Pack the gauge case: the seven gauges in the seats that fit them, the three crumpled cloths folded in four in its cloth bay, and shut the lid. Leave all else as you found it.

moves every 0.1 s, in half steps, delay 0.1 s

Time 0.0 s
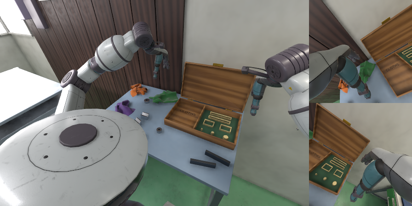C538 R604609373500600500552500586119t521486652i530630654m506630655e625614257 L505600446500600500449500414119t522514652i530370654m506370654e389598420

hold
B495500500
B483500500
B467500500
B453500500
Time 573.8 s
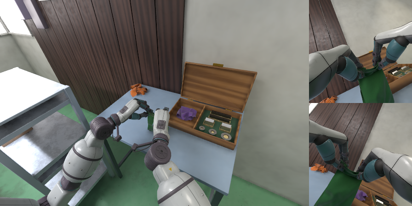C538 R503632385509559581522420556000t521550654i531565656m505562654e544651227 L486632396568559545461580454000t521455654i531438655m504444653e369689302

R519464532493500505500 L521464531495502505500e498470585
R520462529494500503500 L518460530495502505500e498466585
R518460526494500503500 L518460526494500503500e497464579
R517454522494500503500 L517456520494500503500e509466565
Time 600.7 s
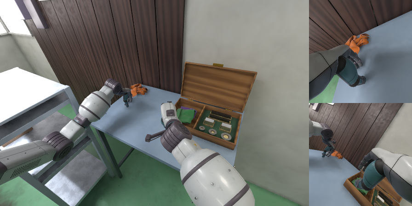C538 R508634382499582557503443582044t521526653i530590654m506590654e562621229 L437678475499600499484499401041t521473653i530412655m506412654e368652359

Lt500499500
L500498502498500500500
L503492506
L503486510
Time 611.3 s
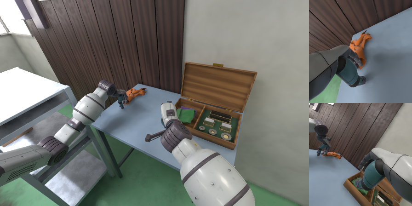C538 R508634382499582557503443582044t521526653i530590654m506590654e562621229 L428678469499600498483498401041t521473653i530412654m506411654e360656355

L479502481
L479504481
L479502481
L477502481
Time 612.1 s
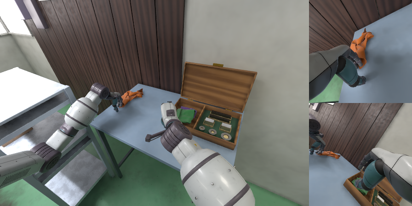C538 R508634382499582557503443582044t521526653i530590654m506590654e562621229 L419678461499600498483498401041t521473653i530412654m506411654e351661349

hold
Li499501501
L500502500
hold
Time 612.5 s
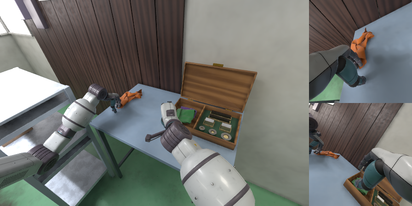C538 R508634382499582557503443582044t521526653i530590654m506590654e562621229 L417677459499600498483498401041t521473653i530412655m506411654e349662348

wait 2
Li500500499
hold
L497504490i501499499
L495502478
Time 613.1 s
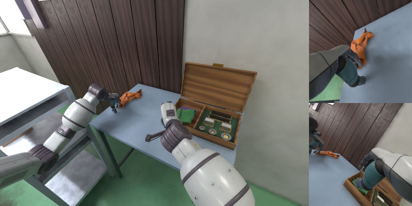C538 R508634382499582557503443582044t521526653i530590654m506590654e562621229 L417678459499600498483498401041t521473653i529412654m506411654e348662348

L492502469
L491502465
L491502465
L491502467
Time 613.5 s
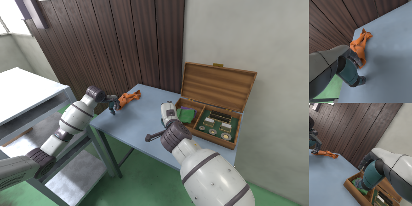C538 R508634382499582557503443582044t521526653i530590654m506590654e562621229 L415678452499600498483498401041t521473653i530411654m506411654e345665344

L491502467
L493502467i500501501
L493502467
L491502467
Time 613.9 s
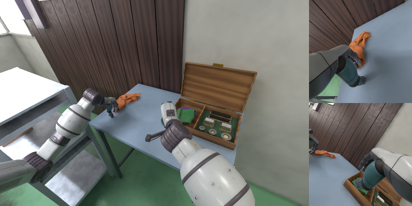C538 R508634382499582557503443582044t521526653i530590654m506590654e562621229 L414677445499600498483498401041t521473653i530411655m506411654e341668340

L491504465
L493504465
L493504465
L491502467i499501499
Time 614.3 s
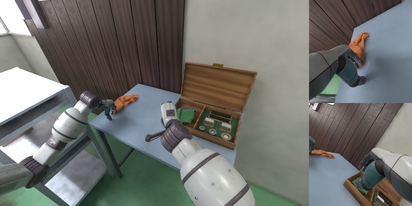C538 R508634382499582557503443582044t521526653i530590654m506590654e562621229 L412677439499600498483498401041t521473653i530411655m506411654e338669336

L491502467
L493502467
L493502467
L493502467
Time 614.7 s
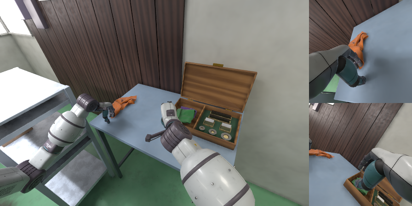C538 R508634382499582557503443582044t521526653i530590654m506590654e562621229 L410678432499600498483498401041t521473653i529412654m506411654e335672332

L491502467
L493502465i501500500
L491502465
L491502467
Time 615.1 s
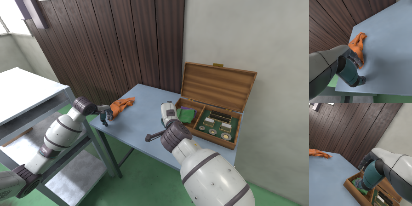C538 R508634382499582557503443582044t521526653i530590654m506590654e562621229 L409678424499600498483498401041t521473653i530412654m506411654e331674327

L491502467i500501501
L493502467
L493504467
L491504467
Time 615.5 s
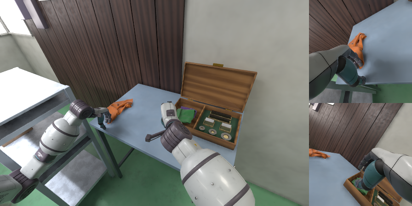C538 R508634382499582557503443582044t521526653i530590654m506590654e562621229 L407677417500600498483498401041t521473653i530412655m506411654e328675322

L491504467
L491504465
L493504467i500500499
L493504467
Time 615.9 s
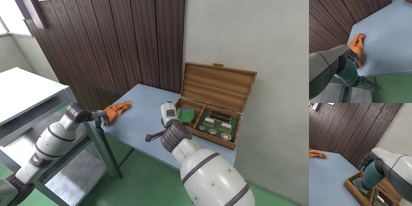C538 R508634382499582557503443582044t521526653i530590654m506590654e562621229 L405677410500600498483498401041t521473653i530412655m506411654e325677318

L491502467498500502500
L491502467
L495502477
hold
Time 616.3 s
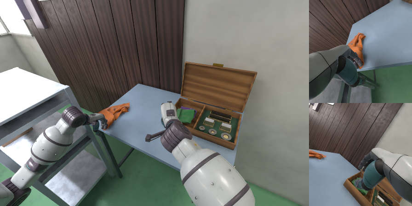C538 R508634382499582557503443582044t521526653i530590654m506590654e562621229 L404678404499600498483498401041t521473653i530412654m506411654e323678314

L500502498
hold
L500500500500500500500
L500496500i500500501
L500492500
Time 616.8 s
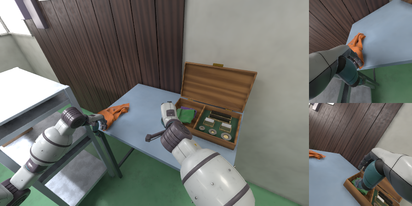C538 R508634382499582557503443582044t521526653i530590654m506590654e562621229 L404678403499600498483498401041t521473653i530412654m506411654e323678314

L500482502
L501474506
L503470510
L506472513
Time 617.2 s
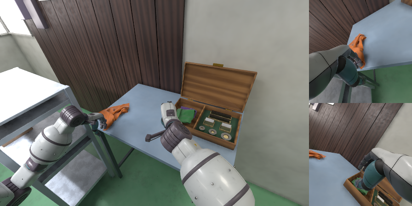C538 R508634382499582557503443582044t521526653i530590654m506590654e562621229 L404674404499600498483498401041t521473653i530412655m506411654e324677317

L508480517
L511486521
L514494524
L514498526
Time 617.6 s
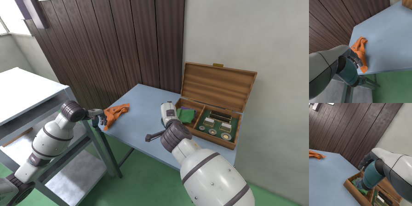C538 R508634382499582557503443582044t521526653i530590654m506590654e562621229 L406670407499600498483498401041t521473653i530412655m506411654e328675322

L514502528
L514504526
L513508522
L510516515
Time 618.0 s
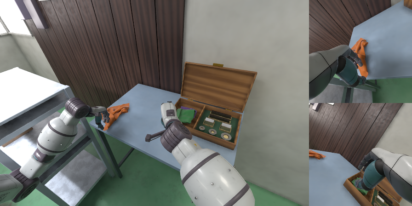C538 R508634382499582557503443582044t521526653i530590654m506590654e562621229 L409670413499600498483498401041t521473653i530412655m506411654e331675325

L505524509
L503528506
L501526504
L500522502
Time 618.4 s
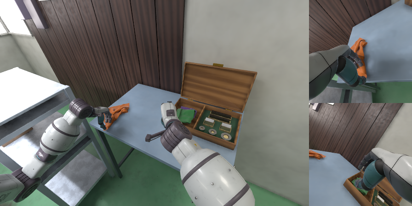C538 R508634382499582557503443582044t521526653i530590654m506590654e562621229 L410675415499600498483497401041t521473653i530412655m506411654e331676324

L502512502
L502506500
L500500500
hold
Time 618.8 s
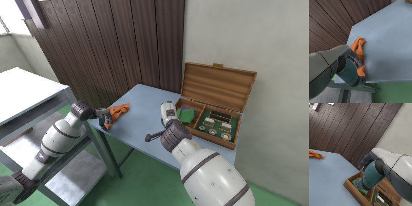C538 R508634382499582557503443582044t521526653i530590654m506590654e562621229 L410677415499600498483498401041t521473653i530412655m506411654e331676323

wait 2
L500502500
L500504500
hold
L500504500i500500499
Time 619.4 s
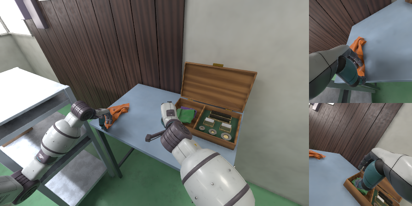C538 R508634382499582557503443582044t521526653i530590654m506590654e562621229 L410677415499600498483498401041t521473653i530412655m506411654e331676323

Lm500501500
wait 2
L500504498
L497502490
L494502485
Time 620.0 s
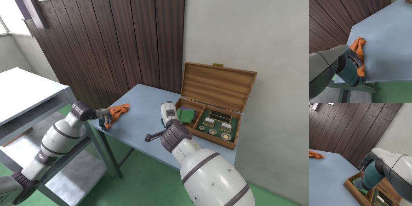C538 R508634382499582557503443582044t521526653i530590654m506590654e562621229 L410678415499600498483498401040t521473653i530412654m506412654e330676322

L492502483
L490502483m501499501
L490504483
L492502483
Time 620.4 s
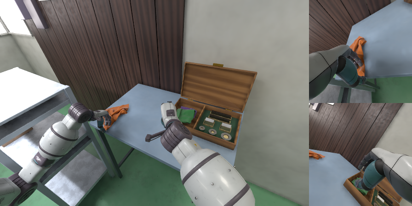C538 R508634382499582557503443582044t521526653i530590654m506590654e562621229 L408677412499600498483498401041t521473653i530412654m506412654e329677320

L494502485
L494504487
L495504491
Lm499500501
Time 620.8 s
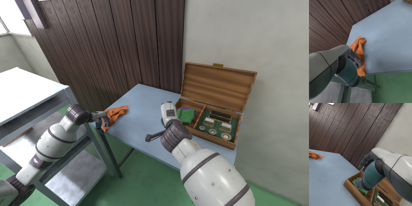C538 R508634382499582557503443582044t521526653i530590654m506590654e562621229 L407677409499600499483498401041t521473653i530412654m507411655e327677318

hold
Lm499500500
L500498500500500500500t500502500i500498501m499497500
L500490500t500506500i500494501m499492500
L499480496500500498500t500507500i500493500m500489500
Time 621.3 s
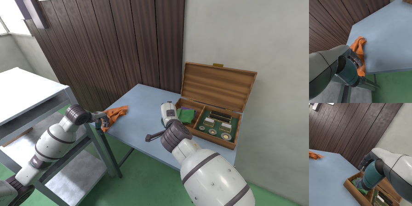C538 R508634382499582557503443582044t521526653i530590654m506590654e562621229 L407677408499600499483498401041t521473653i530411654m506411655e326677318

L497474490505502495500t500506500m500494500
L492476485511504492500m501499500
L485484478521506489500i500499500
L482492472526508486500
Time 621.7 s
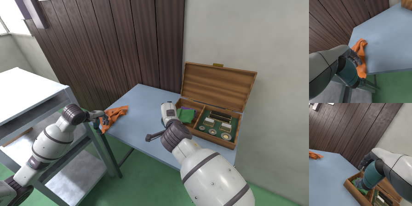C538 R508634382499582557503443582044t521526653i530590654m506590654e562621229 L406672407503600504482504402056t521480653i530404654m506403655e322678313

L481496468528508484500
L481498468528508484500
L482502470528508484500
L482506472530508484500
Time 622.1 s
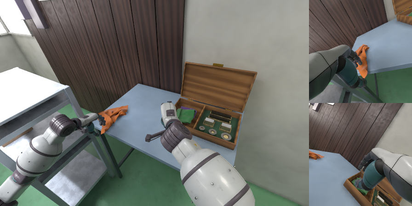C538 R508634382499582557503443582044t521526653i530590654m506590654e562621229 L403671402512597521478523405056t521480653i530404655m506404655e314680299

L485510476530506484500
L485516478530506486500
L485520480530506486500
L485520480532504485500
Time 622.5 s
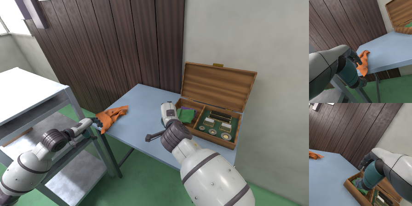C538 R508634382499582557503443582044t521526653i530590654m506590654e562621229 L400673397525588541476547415056t521480653i530404655m506404655e305680273

L485520480532504485500
L485520480532506485500
L486522484530506486500
L488524486530504486500
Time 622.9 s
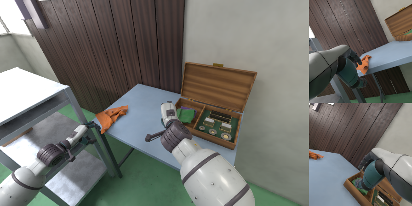C538 R508634382499582557503443582044t521526653i530590654m506590654e562621229 L398676394535574557479566428056t521480653i530404655m506404655e305679253

L493524491532502485500
L497526496532502483500
L500528500530502484500
L498526500528502486500
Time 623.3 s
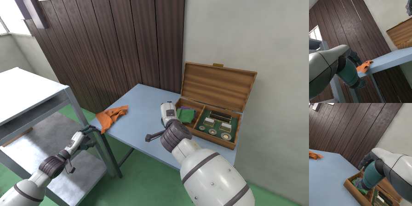C538 R508634382499582557503443582044t521526653i530590654m506590654e562621229 L397679393544556571485582445056t521480653i530404655m506404655e315682240

L498522500523500489500
L500514500517500492500
hold
L500502502
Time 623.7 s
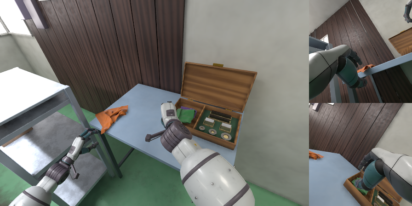C538 R508634382499582557503443582044t521526653i530590654m506590654e562621229 L397682393547541578491590458056t521480653i530404655m506404655e323684237

hold
hold
L503500504t500497500i500502500m500503500
L506500511502502502500t500494500i500505500m500506500
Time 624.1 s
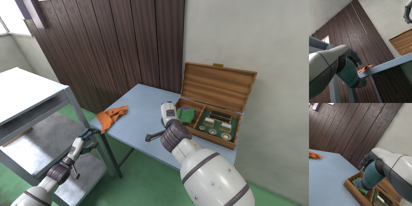C538 R508634382499582557503443582044t521526653i530590654m506590654e562621229 L397683393548541578491590458056t521480653i530404655m506404655e323684237

L509500519
L509500523503502504500t500495500i500505500m500506500
L512498525503502504500t500496500i500505500m500506500
L512498527503502504500t500496500i500505500m500506500
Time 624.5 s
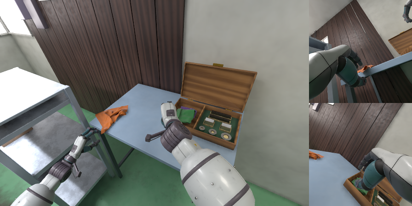C538 R508634382499582557503443582044t521526653i530590654m506590654e562621229 L399682397548541578489591460043t521474653i530410655m506411655e322685243

L512500527501502504500t500495500i500505500m500506500
L512498525501502504500t500495500i500505500m500506500
L509498521503502504500t500495500i500505500m500506500
L506500515t500495500i500505500m500506500
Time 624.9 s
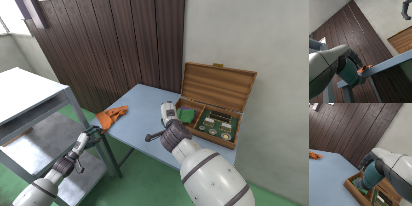C538 R508634382499582557503443582044t521526653i530590654m506590654e562621229 L401682402548541578486591460033t522470654i530416655m506418655e322686248

Lt500495500i500505500m500506500
Lt500495500i500505500m500506500
Lt500495500i500505500m500506500
Lt500494500i500505500m500506500
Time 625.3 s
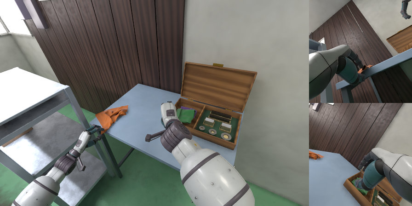C538 R508634382499582557503443582044t521526653i530590654m506590654e562621229 L402682404548541578485591461020t522464654i530422655m506425655e322686251

Lt500494500i500505500m500506500
Lt500494500i500505500m500506500
Lt499494500i500505500m500506500
Lt499494500i500506500m500506500
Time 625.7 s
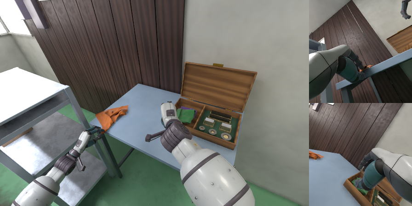C538 R508634382499582557503443582044t521526653i530590654m506590654e562621229 L402682404548541578485591461006t522457654i530428655m506433655e322686251

Lt500494500i500506500m500505500
Lt500494499i500506499m500504499
Lt500492499i500507499
Lt501489497i500506498m500504498
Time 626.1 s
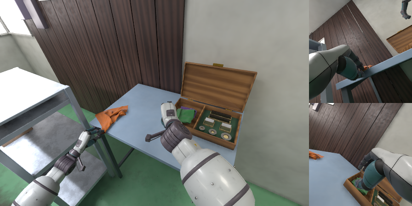C538 R508634382499582557503443582044t521526653i530590654m506590654e562621229 L402682404548541578485591461000t521453654i530433655m506438656e322686251

Lt502476491i499515494m500508495
Lt504464484i498523489m501512493
Lt505462482i498526488m501512493
hold
